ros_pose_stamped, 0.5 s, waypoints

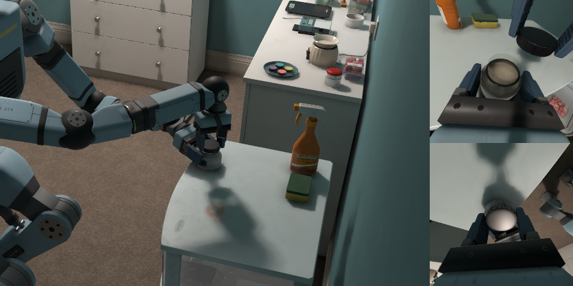R 728 124 901, 0 0 -100, -79 -62 0, 53. L 710 176 831, 87 -43 -24, -44 -90 0, 71. Camera 1047 -1387 1856, -17 83 -53, 97 25 8
right_pose: {position: {x: 0.7279, y: 0.1243, z: 0.9007}, orientation: {x: -0.899, y: 0.438, z: 0.002, w: 0.001}}
right_gripper: {position: 0.0534}
left_pose: {position: {x: 0.7102, y: 0.1764, z: 0.8314}, orientation: {x: 0.768, y: -0.180, z: 0.599, w: 0.138}}
left_gripper: {position: 0.0714}

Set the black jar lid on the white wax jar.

right_pose: {position: {x: 0.7156, y: 0.1758, z: 0.8916}, orientation: {x: -0.913, y: 0.407, z: 0.002, w: -0.001}}
right_gripper: {position: 0.0420}
left_pose: {position: {x: 0.7102, y: 0.1765, z: 0.8313}, orientation: {x: 0.768, y: -0.180, z: 0.599, w: 0.138}}
left_gripper: {position: 0.0600}
